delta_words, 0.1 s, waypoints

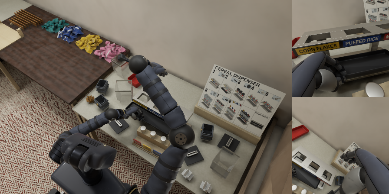R -11 789 725, 0 100 0, 57 0 82, 96, tips 15 -12 123, 21 106 124, 4 106 125, -13 107 122, -28 104 102. L -91 1247 811, 54 83 -15, -49 16 -85, 0, tips 15 -42 123, 24 -54 125, 7 -54 123, -10 -43 56, -22 -42 51. Base. Camera 1337, -4 78 62, 100 5 0

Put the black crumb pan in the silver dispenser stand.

R left 1 up 1 ccw 1t500500500i500500500r500500500 L right 21 down 16 near 7 tipaway 2 cw 1 tipright 1 open 1t505462477i493528483m497521485r500500500l501501501 B500500501
